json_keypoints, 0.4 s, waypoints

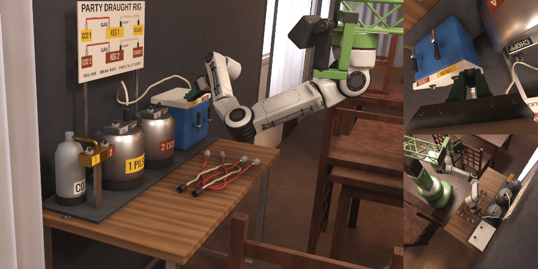R 884 -319 264, 68 -39 -63, 57 81 11, 24. Camera 591 1581 696, 12 -95 -29, -99 -14 6
{"arm": {"points": [803.2, -272.2, 339.5, 871.7, -336.6, 261.8, 896.8, -300.9, 266.7]}}

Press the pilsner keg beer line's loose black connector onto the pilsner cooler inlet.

{"arm": {"points": [805.1, -354.5, 343.7, 894.2, -412.5, 287.0, 903.9, -394.5, 287.6]}}
